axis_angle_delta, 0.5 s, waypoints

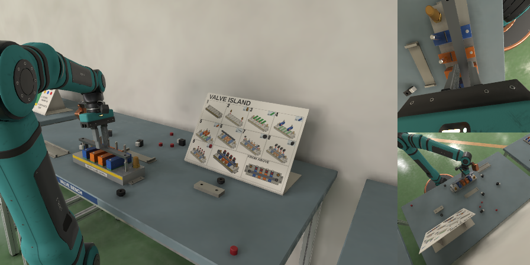R 356 124 101, -4 -17 -98, -98 22 0, 21. Camera -385 -568 469, 88 37 -31, 40 -92 4

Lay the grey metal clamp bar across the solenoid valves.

position: 0.0 0.0 -1.3; rotation: 0.40 -0.84 -0.36 0.1; gripper: 0.9
